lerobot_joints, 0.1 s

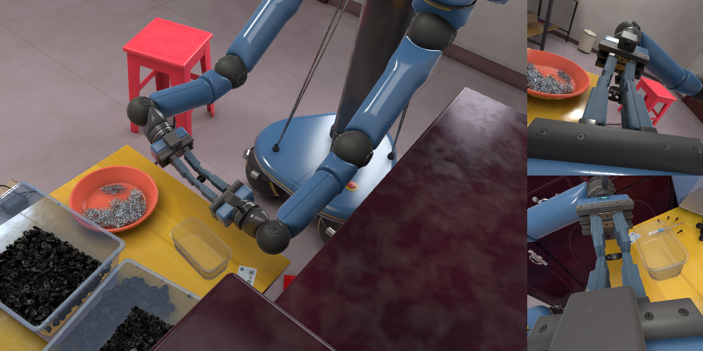R joints -1 45 57 74 -90 -68, 690 11 660, 4 96 -27, 98 -9 -15, 20. L joints 4 49 41 91 -94 105, 694 40 671, 1 -100 1, -96 -1 27, 22. Torso joints 258. Camera 1203 610 1522, -54 -42 -73, -68 73 9
{"right_j1.pos": -1.2, "right_j2.pos": 44.7, "right_j3.pos": 57.3, "right_j4.pos": 74.0, "right_j5.pos": -89.6, "right_j6.pos": -68.3, "right_grip.pos": 21, "left_j1.pos": 4.4, "left_j2.pos": 48.5, "left_j3.pos": 40.7, "left_j4.pos": 90.8, "left_j5.pos": -93.9, "left_j6.pos": 105.1, "left_grip.pos": 23, "t1.pos": 258.2}

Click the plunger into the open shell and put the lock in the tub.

{"right_j1.pos": -1.4, "right_j2.pos": 45.7, "right_j3.pos": 58.5, "right_j4.pos": 70.4, "right_j5.pos": -91.4, "right_j6.pos": -66.2, "right_grip.pos": 32, "left_j1.pos": 4.4, "left_j2.pos": 48.5, "left_j3.pos": 40.9, "left_j4.pos": 90.8, "left_j5.pos": -93.9, "left_j6.pos": 105.2, "left_grip.pos": 17, "t1.pos": 258.2}
